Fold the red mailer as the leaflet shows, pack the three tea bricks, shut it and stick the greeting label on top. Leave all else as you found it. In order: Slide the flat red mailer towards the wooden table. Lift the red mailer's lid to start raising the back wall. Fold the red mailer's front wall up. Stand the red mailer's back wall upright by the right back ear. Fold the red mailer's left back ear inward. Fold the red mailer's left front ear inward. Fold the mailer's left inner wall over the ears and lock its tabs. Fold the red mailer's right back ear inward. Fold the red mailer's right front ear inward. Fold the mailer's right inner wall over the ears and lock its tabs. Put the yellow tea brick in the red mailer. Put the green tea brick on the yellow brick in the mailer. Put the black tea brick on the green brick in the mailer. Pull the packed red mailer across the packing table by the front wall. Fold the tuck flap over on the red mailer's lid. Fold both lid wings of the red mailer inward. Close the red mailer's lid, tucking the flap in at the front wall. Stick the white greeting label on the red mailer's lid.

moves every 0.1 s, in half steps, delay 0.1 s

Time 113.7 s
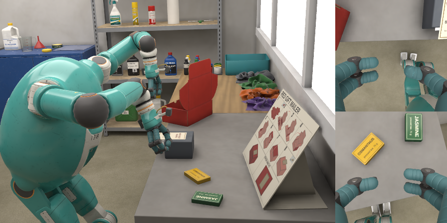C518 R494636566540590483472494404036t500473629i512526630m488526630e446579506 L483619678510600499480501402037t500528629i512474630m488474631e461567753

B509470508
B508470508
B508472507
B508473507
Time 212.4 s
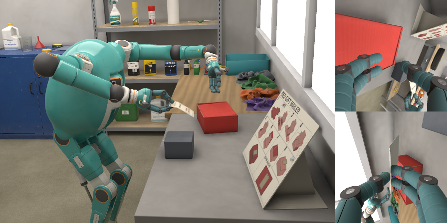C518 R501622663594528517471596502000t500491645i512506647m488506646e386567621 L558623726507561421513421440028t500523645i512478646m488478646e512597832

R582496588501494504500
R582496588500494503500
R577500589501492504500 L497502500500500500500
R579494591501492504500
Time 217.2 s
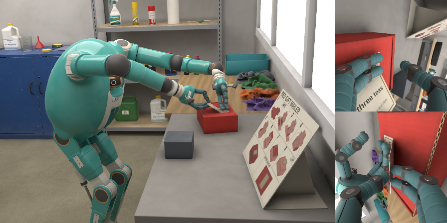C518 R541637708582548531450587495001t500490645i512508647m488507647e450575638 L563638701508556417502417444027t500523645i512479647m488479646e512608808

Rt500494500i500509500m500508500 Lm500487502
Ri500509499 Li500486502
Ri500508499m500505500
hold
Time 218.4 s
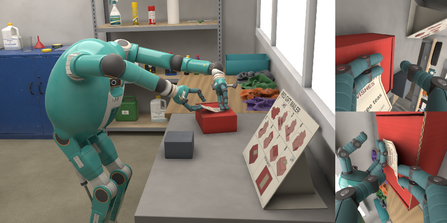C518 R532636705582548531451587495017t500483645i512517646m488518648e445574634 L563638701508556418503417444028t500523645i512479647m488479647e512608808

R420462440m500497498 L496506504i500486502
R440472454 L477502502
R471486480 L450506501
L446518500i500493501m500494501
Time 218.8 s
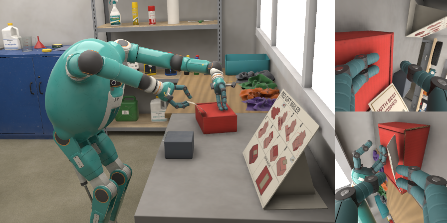C518 R517629694582548531451587495015t500483645i512516646m488515645e426568625 L560637701508556418502417444035t500523645i512472648m488472648e512607809

L469532498i500496500m500497500
Rm500500501 L486538499i500497500m500498500
Li500497500m500497500
Rm500501501 Li500495501m500495501
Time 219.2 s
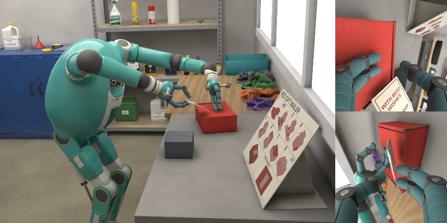C518 R517628695582548531450587495015t500483645i512516646m488515646e425567625 L555638702509556418501417444030t500523645i512477647m488477647e512608814

L489530494m500494501
hold
hold
L488520492m500492502
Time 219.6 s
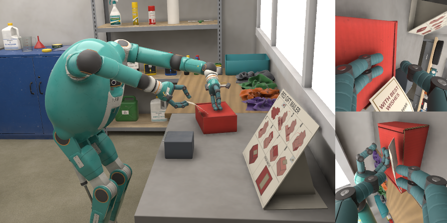C518 R517629695582548531450587495015t500483645i512516646m488515646e425568625 L555639702509557418502418443027t500523645i512479647m488480646e512608814

Rm500501500 L482504492m500491502
L466498492
L448502493i500493501
L449514497
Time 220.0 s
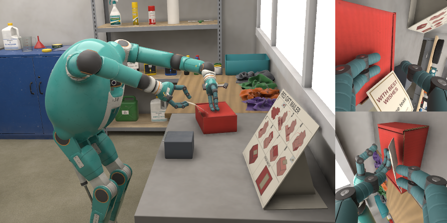C518 R517629694582548531450587495015t500483645i512516646m488516647e424568625 L550638701508557418502418443032t500523645i512474648m488474648e512607815

L467528500i500498500m500498500
L486532499i500498500m500499500
L492530500i500497500m500498500
hold
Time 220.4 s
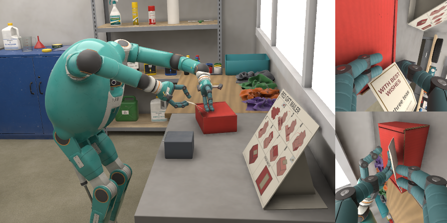C518 R517628695582548531450587495015t500483645i512516646m488516647e425567625 L545639701509556417502417444027t500523645i512479647m488479647e512608818

L492526497m500494501
hold
Li500491502m500492502
Lm500491502
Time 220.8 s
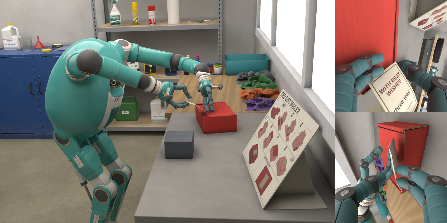C518 R517629695582548531450587495015t500483645i512516646m488516647e425568625 L545639701509556418502417444025t500523645i512481646m488481646e512608818

Li500490502
Rm500499500 Li500490502m500490502
Li500489502
R500502497 Lm500489501
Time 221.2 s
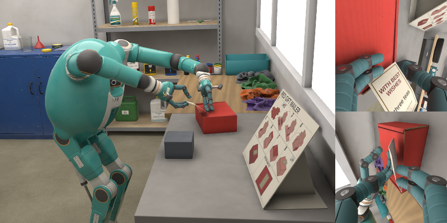C518 R517629695582548531450587495015t500483645i512516646m488516647e425568625 L545639701508556418501417444026t500523645i512480646m488481646e512608818

Li500489502
Li500488502
Lm500488502
Rt500495500i500505500m500505500 L492520497i500488502
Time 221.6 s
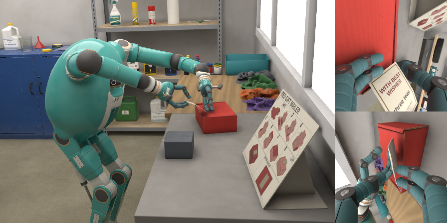C518 R516629694582548531450587495015t500483645i512516646m488516647e424568625 L545639701509556418501417444026t500523645i512480646m488480646e512608818

Rt500487500i500513500m500515500 L490488501501502504500m500488502
R502498496t500486500i500514500m500519500 L484454512505500503500t500504500i500484501m500483501
R493480480m500518500 L469434541518498500500t500513500i500479499m500479499
R484462464m500513499 L452436570534498499500i500492499m500492499
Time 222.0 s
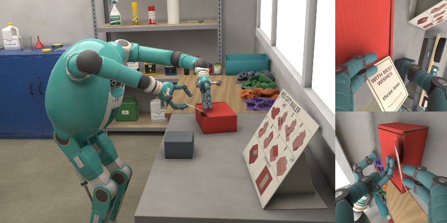C518 R517628693582549531450587495039t500472645i512527646m488530647e424568624 L543633703508560420502420440041t500525645i512467648m488467648e513604819

R478456455 L441446585544498498500i500499499m500499499
R480460456i500501500m500503499 L440454589547498498500t500504500i500505499m500505499
R489476475m500499500 L441456587548498500500m500504500e496414522
Rm500497500 L446460583545498500500i500502500
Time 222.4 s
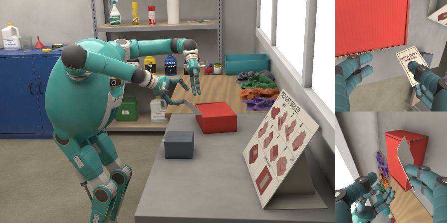C518 R513619684582548531451587496048t500469645i512530646m488539646e412562623 L530621722511582443503443418056t500536645i512463647m488463646e513586827

R500502500m500496501 L466474552530500500500
Rm500495501 L488490519
R501502499m500495501
Rm500495500
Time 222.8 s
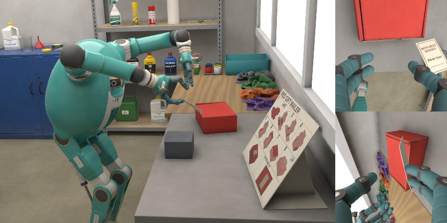C518 R512619684582548531450587495046t500469645i512530646m488534647e410561623 L524617731511590458503458409055t500536645i512464647m488464647e512576829

Rm500496500
Rm500497500
hold
Rm500498500
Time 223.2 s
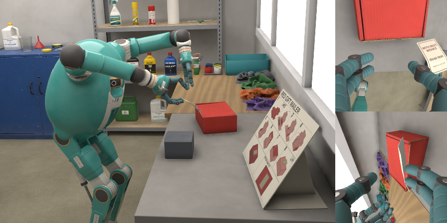C518 R513619684582548531450587495044t500469645i512530646m488530647e410561623 L524617731511590458503458409055t500536645i512464647m488464647e512576829

Rm500499500
hold
hold
R526492520m500501500e538488512 L527506497489500499500t500496500i500504500m500504500
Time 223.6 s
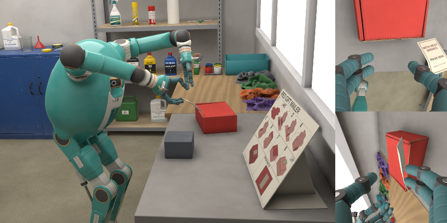C518 R513619684582548531450587495044t500469645i512530646m488529647e410561623 L524617731511590458503458409055t500536645i512464647m488464647e512576829

R552484540501502501500e572482524 L556510493476500500500t500488500i500512500m500512500
R565488549504506502500e583488527 L568514495472500501500i500512500m500512500
R567498548507510502500 L567514497472500501500t500499500i500501500m500501500
R566502543508512500500m500501500 L564510494470500500500t500496499i500503499m500503499
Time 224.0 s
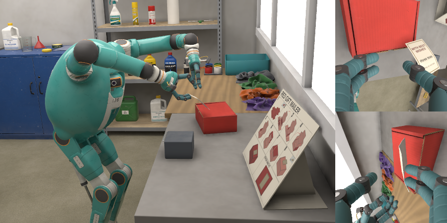C518 R524616692582548530450586498044t500469645i512530646m488530647e422559626 L536619730510582444503443418036t500526645i512474647m488474647e512581833

R567504542510512499500 L564512494470500500500t500499500i500501500m500501500
R568506543510512499500 L564512494472500501500t500495499i500505499m500505499
R566508543510512499500 L564512494472500501500
R553518536508510500500 L564514494470500503500
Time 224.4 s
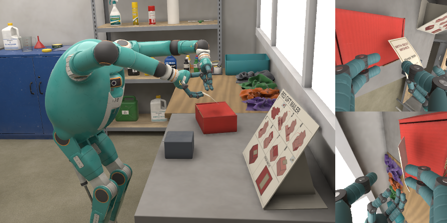C518 R538618702585547526450586509044t500469645i512530646m488530647e440561634 L550621728509568428503427432032t500525645i512475646m488476646e511590836

R538526525506508500500 L561514491472500501500t500500501i500500501m500500501
R521534511503504500500 L539508468483500499500t500499500i500501500m500501500
R505538503 L516504443t500499501i500501501m500501501
R487542498501500504500m500501499 L505502431t500498500i500502500m500502500
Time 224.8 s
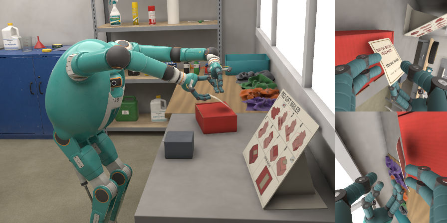C518 R546624707585546523450585515044t500469645i512530646m488530647e450567640 L560623723508556417504417444030t500524645i512477646m488477646e511600832

R479542497500500508500 L505504428t500501500i500499500m500499500
R480542499499500511500 L507508424t500501500i500501500m500501500
R487540501499500511500 L507518421
R494524500498500507500 L504530448i500501500m500501500
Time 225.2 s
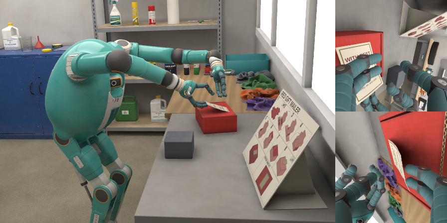C518 R542633706582552523444582515045t500469645i512530646m488531646e450571639 L562624706508556418503417444029t500524645i512477647m488477647e514600817

L501536483
R500500500m500499501 L501540501t500499500
L500534503
L500520500
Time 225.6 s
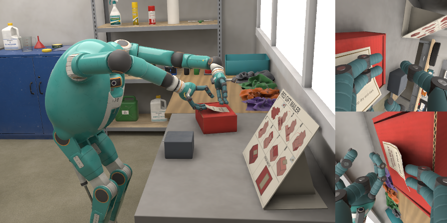C518 R541635706581553523443581514045t500469645i512530646m488531646e451571640 L562632702509556418503417444028t500523645i512478647m488478647e513604810

L500508500
hold
hold
L500500500
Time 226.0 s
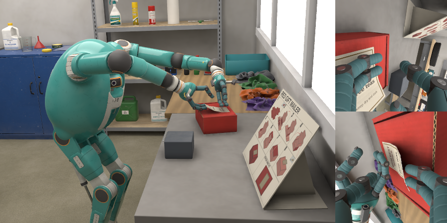C518 R541635706581553523443581514044t500469645i512530646m488530647e451571640 L562634702509556418503417444028t500523645i512478647m488478647e513605810

hold
R500500503
hold
hold
hold
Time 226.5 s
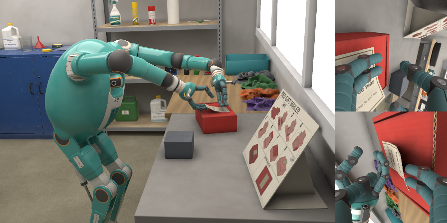C518 R541635706581553523443581514044t500469645i512530646m488530647e451571640 L562634702509556418503417444028t500523645i512478647m488478647e513605810

L500508500
L497518500
L497524500
L499522499
L500522500
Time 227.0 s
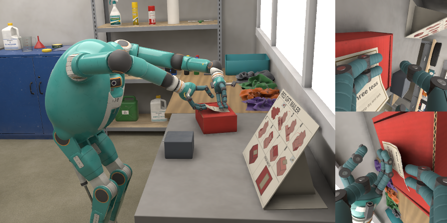C518 R541635706581553523443581514044t500469645i512530646m488530647e451571640 L562637702509556418503417444028t500523645i512478647m488478647e513607811

L499522501
L499520501
L499518499i500495501m500496501
Li500493502m500494502
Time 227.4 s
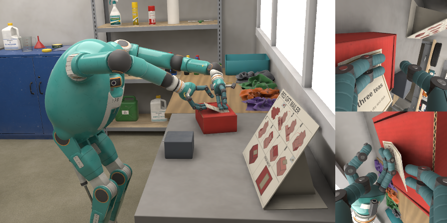C518 R541635707581553523443581514044t500469645i512530646m488530647e451571640 L562639702509556417503417444023t500523645i512483645m488483645e512608811

Li500492502m500492502
Rm500500499 Li500491502m500491502
Li500490502m500491502
L499522499i500490502m500490502
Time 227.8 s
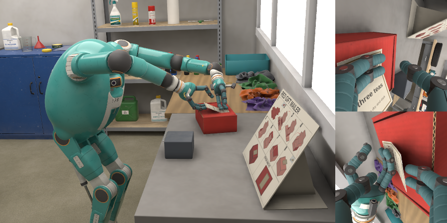C518 R541635707581553523443581514044t500469645i512530646m488530647e451571640 L562639702509556418503417444023t500523645i512483646m488482646e512608810

L499528499i500489502m500490502
L499532499i500488502m500489502
L499534499500500503500i500487502m500488502
L499536499m500487502
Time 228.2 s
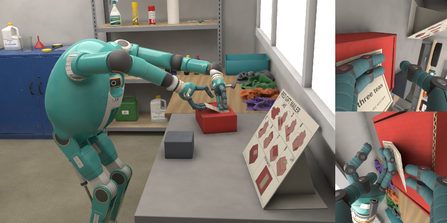C518 R541635707582553523443581514044t500469645i512530646m488530646e451571640 L562639702509556418503417444024t500523645i512482646m488482646e512608810

L499538499i500485502m500486502
Li500484503m500485503
Li500483503m500484503
L499538499i500482503m500483503
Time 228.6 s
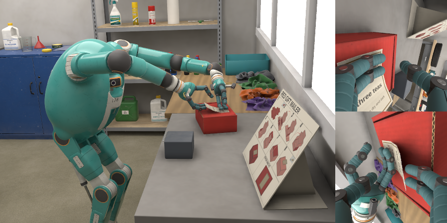C518 R541635707581553523443581514044t500469645i512530646m488530646e451571640 L562639702509556418503417444023t500523645i512483645m488483646e512608810

Li500481503m500483503
Lm500482503
Li500480503m500481503
L499540499i500479502m500481502
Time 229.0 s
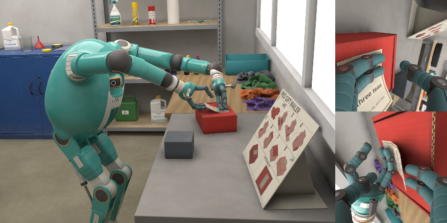C518 R541635707581553523443581514044t500469645i512530646m488530646e451571640 L562639702509556418503417444024t500523645i512482646m488482646e512608810

Li500479502m500480502
R504502499501500501500 Li500479502m500480502
R504502499500500508500 Li500479502
R503504497499500514500 Lm500480502
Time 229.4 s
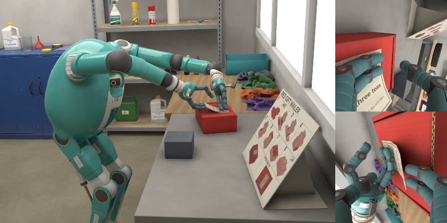C518 R541635707581553523443581514044t500469645i512530646m488530646e451571640 L562638702509556418503417444026t500523645i512480646m488480646e512607810

R501504499498500518500 Li500479502
R501506499497500521500 L499542501
R503504500499500523500e512442535 Li500479502
R503506500499500523500
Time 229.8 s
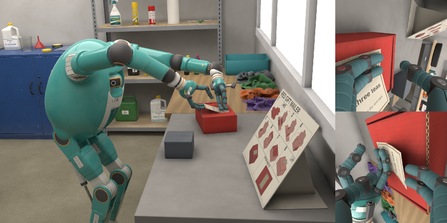C518 R540635707574563522433573513044t500469645i512530646m488530646e453563644 L562638702509556418503417444027t500523645i512479647m488479647e512607810

R501506501497500524500 Li500479502
R500508497499500525500 Lm500480502
R502506496499500525500e512464540 Li500479502
R501506499497500524500
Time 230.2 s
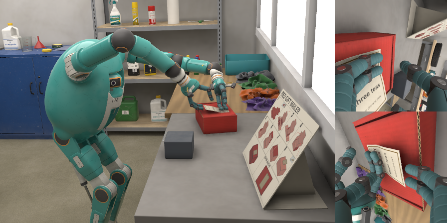C518 R540637707562576521422561512044t500469645i512530646m488530646e456551653 L562638702510556418503417444027t500523645i512479647m488479647e512607810

R500506500499500517500 Li500479502
hold
L499542501
hold
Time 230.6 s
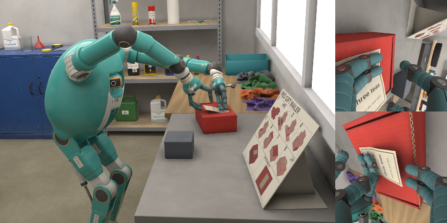C518 R539637706553582520415552512044t500469645i512530646m488530646e457549657 L562638702510556418503417444028t500523645i512478647m488478647e513607810

hold
hold
R506504497
R507506499 Lm500482502
R507506499
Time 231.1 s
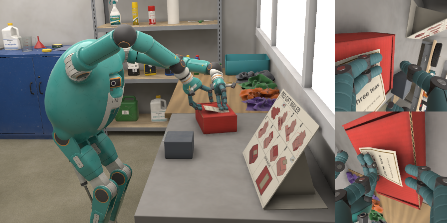C518 R539637706553582520415552512044t500469645i512530646m488530646e457549657 L562638701510556418503417444028t500523645i512478647m488478647e513607810

Li500481501
hold
hold
R475490496 L498538504m500483502
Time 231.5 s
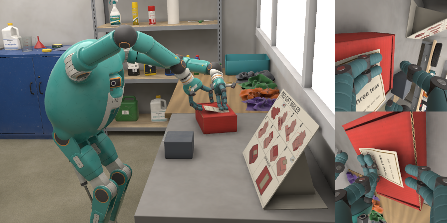C518 R540638706553582520415552512044t500469645i512530646m488530646e457549657 L562638701510556418503417444028t500523645i512478647m488477647e513607810

R445478490 L498532504
R429470472 Li500482502
R427472455e427484436 L497530503m500484501
R428472444e418502426 L493514504m500485501
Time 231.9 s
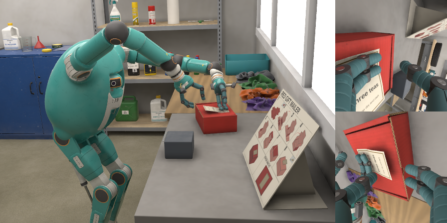C518 R527632702553582520415552512044t500469645i512530646m488530646e449544651 L562638701509556418503417444030t500523645i512476647m488476648e513607810

R434476444e419504436 L484498503i500485501m500486501
R459486467e449498467 L465500499m500489500
R486496491 L449510497i500492500m500494500
L460528498i500498500m500496500
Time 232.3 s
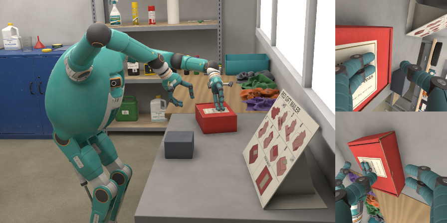C518 R516628693553582521415552512044t500469645i512530646m488530646e434544639 L557636701509556418503417444040t500523645i512465649m488466648e513606812

L479544497i500501500m500497500
L487544498i500501500m500499500
Li500499500m500499500
Li500498500m500499500
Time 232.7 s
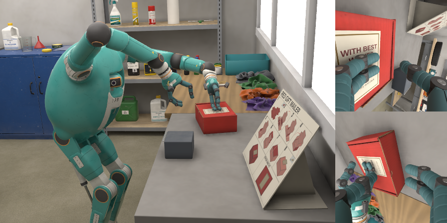C518 R516628693553582520415551512044t500469645i512530646m488530646e434544639 L554638702510556418503417444032t500523645i512474647m488474647e513606815

Li500497500m500498500
Lm500497501
hold
Lm500494502
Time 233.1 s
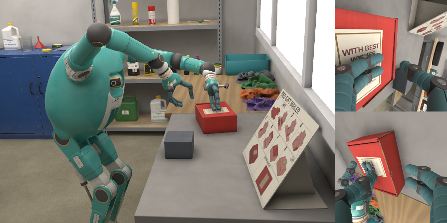C518 R516628693553583520415551512044t500469645i512530646m488530646e434544639 L553639702510557418503418443026t500523645i512480646m488480646e513607815

L493524493i500492502m500493502
L488508492i500491502m500492502
L479492492m500492502
L461492492i500492502
L445500493m500498500
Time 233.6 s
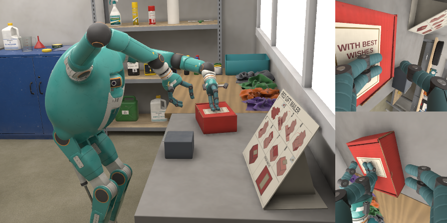C518 R516628693553583520415551512044t500469645i512530646m488530646e434544639 L551638701509557418503418443030t500523645i512476647m488476648e513606815

L458520498i500503499m500503499
L480534499i500506499m500505499
L493534498i500504499
Lm500499500
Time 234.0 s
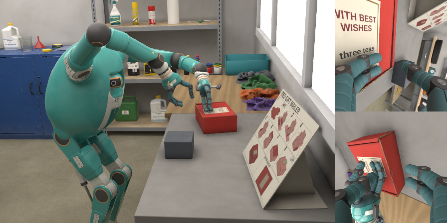C518 R516628693553582520415552512044t500469645i512530646m488530646e434544639 L544639700510556418503417444027t500523645i512479646m488479647e512606818

hold
Li500493501m500493501
Li500492502m500492502
Li500490502m500490502
Li500489502m500489502
Li500488502m500488502
L497522497i500487502m500488502
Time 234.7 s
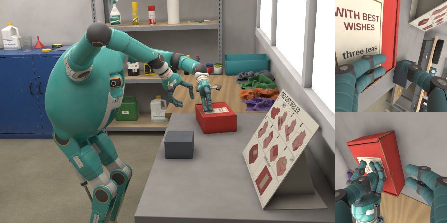C518 R516628693553583520415551512044t500469645i512530646m488530646e434544639 L544639700509556418503417444023t500523645i512483645m488483645e512607818

Li500487503m500488503
Li500487503m500487502
Li500487503m500487502
R500500497 Li500487502m500487502
R500498497 Li500487502
Li500487502m500487502
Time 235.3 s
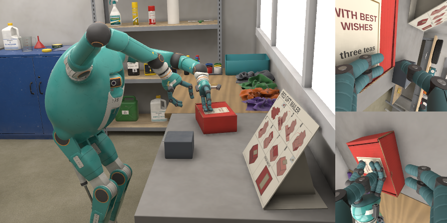C518 R516628693553582520415551512044t500469645i512530646m488530646e434544639 L544639700510556418503417444026t500523645i512480647m488480646e512606818

Li500487502m500487502
Li500486502
Lm500487502
L496506501m500487502
L493472507503500503500m500487502
R496490490e487508488 L480444529514500501500t500509500i500479500m500480500
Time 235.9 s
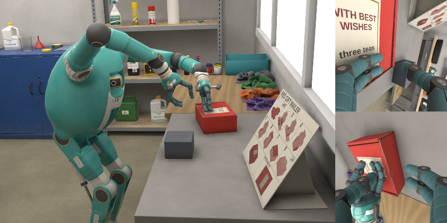C518 R516628693553583520415551512044t500469645i512530646m488530646e433544638 L543638700509556418503417444029t500523645i512477647m488477647e513606818

R487470471e462512472 L461432556528498499500t500514500i500485498
R480460456e447510467 L443442578540498499500i500496498m500496498
R480458451 L439450584545498500500i500503499m500503499
R485468462 L438454587548498500500i500506500
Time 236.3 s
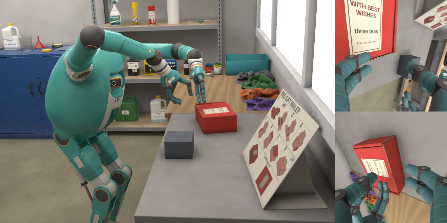C518 R514622687553582520415552512044t500469645i512530646m488530646e426546634 L535626711511571430504430429058t500534645i512459647m488459647e514591825

R494486484 L441458587548498500500
L454466568538500501500
L477484534520500501500
hold
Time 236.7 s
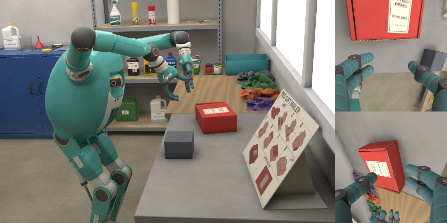C518 R512617682553582521415551512044t500469645i512530646m488530646e420547631 L523617729512589456505455411056t500536645i512464647m488464647e512576829

R501502499
hold
L521504484493502501500t500492501i500509500m500509500
L559512458477502502500t500488501i500512500m500512500
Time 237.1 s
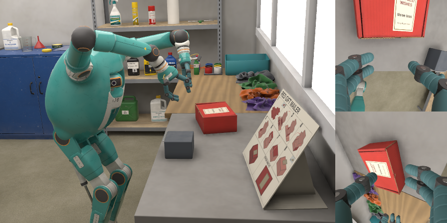C518 R512618682553582521415551512044t500469645i512530646m488530646e421547631 L523617730512590459505458409055t500536645i512464647m488464647e512575828

L588522440466500504500t500488500i500512500m500512500e508548488
L597522437461500505500t500497499i500503499m500503499
L596522436460500503500t500496499i500504499m500504499
L597520435460500503500t500498500i500502500m500502500
